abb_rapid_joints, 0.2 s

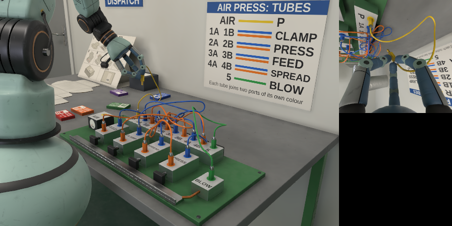R joints -29 29 106 -56 61 83, 477 76 183, 26 -64 -72, 90 -11 42, 10, tips 0 -19 147, 11 2 145, -9 -1 143. Torso joints 292. Base. Camera -350 -575 406, 79 51 -34, 54 -84 0
MoveAbsJ [-29.2,29.3,106.3,-56.0,61.2,83.3], vmax, fine, tool0;
g_MoveTo 10.0;
Set_thumb [0.0,-19.0,146.8];
Set_index [10.6,1.7,144.6];
Set_middle [-9.2,-1.2,143.4];
Set_torso [292.3];
Set_base [0.0,0.0,0.0];

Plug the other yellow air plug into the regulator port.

MoveAbsJ [-33.8,27.2,111.1,-56.2,61.1,97.1], vmax, fine, tool0;
g_MoveTo 0.0;
Set_thumb [0.0,-18.9,146.8];
Set_index [-1.2,-1.3,138.7];
Set_middle [1.5,-1.7,138.6];
Set_base [0.0,0.2,0.0];
